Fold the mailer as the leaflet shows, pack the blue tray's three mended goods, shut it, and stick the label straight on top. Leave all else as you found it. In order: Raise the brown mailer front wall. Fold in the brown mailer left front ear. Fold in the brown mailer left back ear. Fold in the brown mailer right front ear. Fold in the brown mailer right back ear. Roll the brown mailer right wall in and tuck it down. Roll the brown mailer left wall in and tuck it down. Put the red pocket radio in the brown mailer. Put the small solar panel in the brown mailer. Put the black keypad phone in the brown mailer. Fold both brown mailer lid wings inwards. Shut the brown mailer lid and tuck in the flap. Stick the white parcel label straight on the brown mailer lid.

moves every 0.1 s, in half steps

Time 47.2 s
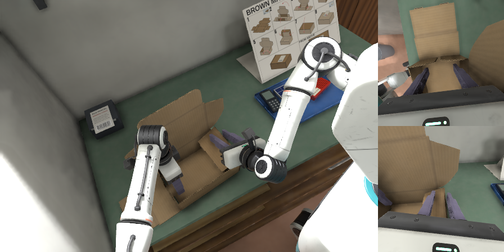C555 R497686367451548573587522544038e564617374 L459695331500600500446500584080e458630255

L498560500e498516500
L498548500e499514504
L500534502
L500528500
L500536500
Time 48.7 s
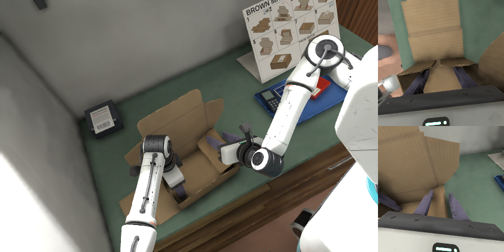C555 R495688366453558567588529537051e566619377 L459705331499600500446500584080e458633256

R485530505495500495489
R490536510504496491500
R495544517507494486500
R498544521505498487500
R500546520501500487495
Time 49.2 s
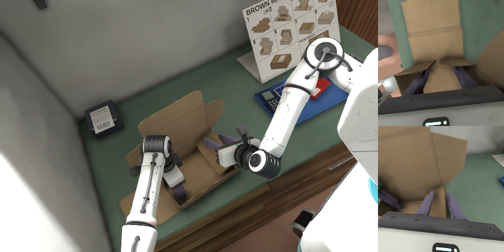C555 R493688365450555567587527542044e565620376 L459705331499600500446499584080e458634256

R500546520
hold
hold
R501538516498502488510
R502528512498502490497 L500536500
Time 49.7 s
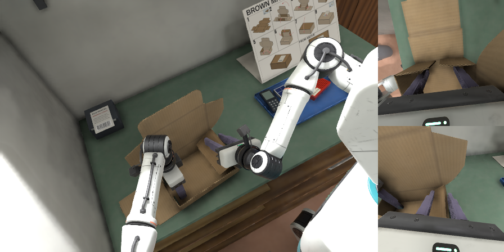C555 R493688365449554567586527543043e565620376 L459705331499600500446500584080e458634256

R502522508498502492500 L502502498
R503516504499502494500 L504462497
R503514504499502494508 L504420497
L501404494e504454491
L488418484e503460487
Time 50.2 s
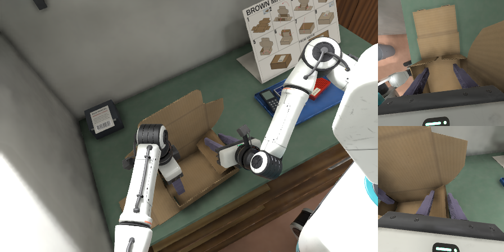C555 R493688365449554567586527543043e565619376 L460691329499600500446499584080e458628254

L477438476e502474479
L474478473e499492476
L475512477
L483524489
L494518499
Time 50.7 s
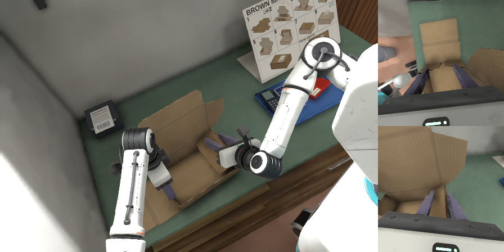C555 R493688365449554567586527543043e565619376 L454686324500600500446499584080e458626249

L497512505
L495514507
L493516508
L493518508
L497520505
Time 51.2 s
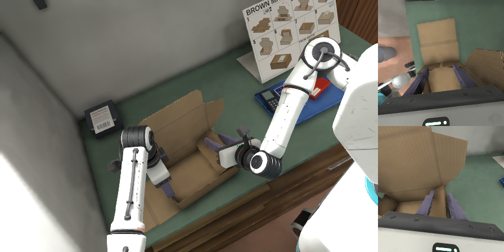C555 R493688365449554567586527543043e565619376 L453687326500600500446500584079e458626251

R502514502495502497510 L498522500
R504510499488510502500 L500522498
R507508496481518508500
R509504494480520510500
R506502491480520512500
